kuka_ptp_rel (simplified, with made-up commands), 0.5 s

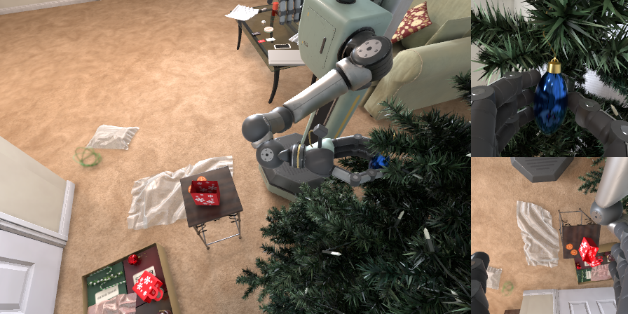R joints 170 -2 -113 85 -84 81 74, 334 45 1293, 0 0 -100, 0 100 0, 126, tips 0 -75 145, 23 74 147, 0 74 147, -23 74 147. L joints 53 -4 33 93 82 55 43, 328 583 1186, -80 55 25, 57 82 3, 33, tips 0 27 145, 23 -18 147, 0 -23 147, -23 -22 147. Torso joints 658. Camera 682 735 1578, -14 -55 -82, -95 30 -3

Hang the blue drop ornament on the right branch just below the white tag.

L: PTP_REL {A1 0.58, A2 -0.75, A3 0.43, A4 -0.78, A5 0.41, A6 1.02, A7 1.00}
L: GRIP(42.3)
L: SET_thumb({thumb_x 0.0, thumb_y 8.0, thumb_z 0.3})
L: SET_index({index_x 0.0, index_y -8.3, index_z 0.2})
L: SET_middle({middle_x 0.0, middle_y -6.5, middle_z 0.2})
L: SET_ring({ring_x 0.0, ring_y -8.1, ring_z 0.2})
